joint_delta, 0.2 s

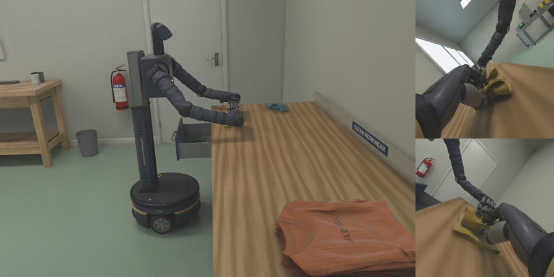R joints 44 42 -50 56 143 -84 -103, 534 -210 839, -2 71 -70, -2 70 71, 2, tips 16 44 121, 21 61 125, 4 60 125, -13 56 122, -28 57 109. L joints 43 13 -51 65 119 -60 -92, 524 -95 841, -2 -69 -73, 16 72 -68, 21, tips 15 -29 124, 21 -65 125, 4 -65 125, -12 -65 121, -28 -67 109. Torso joints 664. Base. Camera 479 -2319 1490, -5 94 -34, 100 4 -4

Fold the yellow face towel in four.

R500500500500500500500498t501505498i500491497m500496498r500500500l500501500 L501499499502499502503506t500504500i500496500m500496500r500496500l500497500 B500500500
